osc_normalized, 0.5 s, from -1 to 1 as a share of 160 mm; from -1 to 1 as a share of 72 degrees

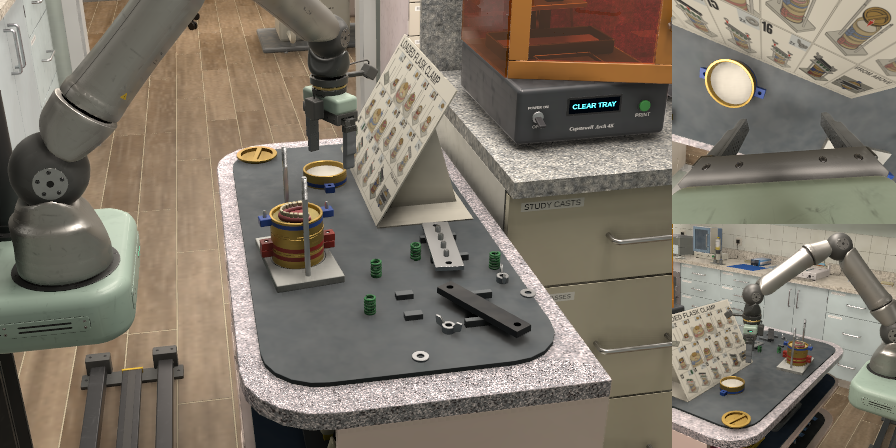R 501 281 110, -1 0 -100, 45 -89 0, 104. Base. Camera 283 -1300 741, 13 89 -44, 99 -15 -3

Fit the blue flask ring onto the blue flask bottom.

[0.014, 0.584, -0.149, -0.004, -0.002, 0.097, -0.90, 0.000, 0.000, 0.000]
